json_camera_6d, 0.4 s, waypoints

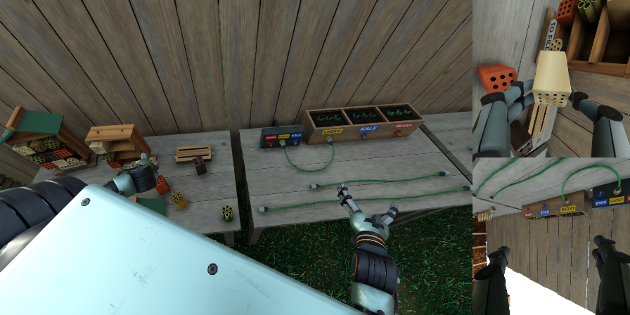R 414 129 571, 45 -55 70, -89 -34 31, 126, tips 0 -75 146, 12 74 147, -12 74 147. L -375 32 781, -35 -15 93, -26 -93 -25, 44, tips 0 31 145, 12 -30 146, -12 -30 146. Base. Camera 841, 0 -56 -83
{"right": {"position": [0.414, 0.129, 0.571], "rotation": [-0.066, 0.768, 0.637, -0.889, -0.335, 0.312], "gripper": 0.126, "thumb": [0.000, -0.075, 0.146], "index": [0.012, 0.074, 0.147], "middle": [-0.012, 0.074, 0.147]}, "left": {"position": [-0.375, 0.032, 0.781], "rotation": [-0.900, 0.327, -0.287, -0.261, -0.933, -0.247], "gripper": 0.044, "thumb": [0.000, 0.031, 0.145], "index": [0.012, -0.030, 0.146], "middle": [-0.012, -0.030, 0.146]}, "base": [0.000, 0.000, 0.000]}

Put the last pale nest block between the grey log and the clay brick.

{"right": {"position": [0.414, 0.128, 0.571], "rotation": [-0.067, 0.768, 0.637, -0.889, -0.335, 0.311], "gripper": 0.126, "thumb": [0.000, -0.075, 0.146], "index": [0.012, 0.074, 0.147], "middle": [-0.012, 0.074, 0.147]}, "left": {"position": [-0.398, 0.055, 0.774], "rotation": [-0.867, -0.266, -0.421, 0.368, -0.912, -0.180], "gripper": 0.030, "thumb": [0.000, 0.008, 0.138], "index": [0.012, -0.011, 0.141], "middle": [-0.012, -0.011, 0.141]}, "base": [0.000, 0.000, 0.001]}
